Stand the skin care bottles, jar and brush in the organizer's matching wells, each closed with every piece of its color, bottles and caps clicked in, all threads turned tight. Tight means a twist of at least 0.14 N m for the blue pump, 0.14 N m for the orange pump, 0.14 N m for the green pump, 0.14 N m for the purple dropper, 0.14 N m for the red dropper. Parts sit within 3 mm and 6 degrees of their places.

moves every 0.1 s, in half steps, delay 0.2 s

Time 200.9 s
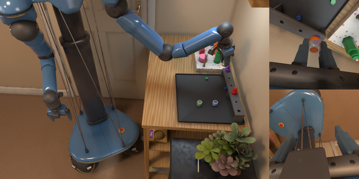C545 R383772458496599513400497492094e363699525 L623708507525597506474500597027e539691510

L511474631500490500500
L513476631502490498500
L513480631502490498500
L511486627500492500500
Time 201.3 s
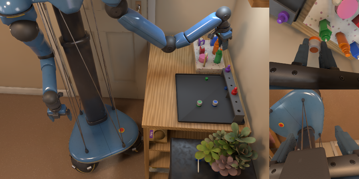C545 R383772458496599513400497492094e363699525 L626702537524597508466500594027e543687523

L510500606500494500500
L507514582
L504524546502498500500
L501528516
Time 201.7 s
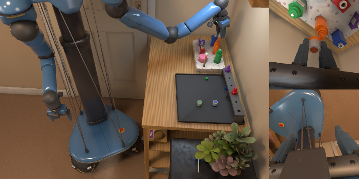C545 R383772458496599513400497492094e363699525 L629701562523597510461500592027e546681537

L500518502
L500506500
hold
hold
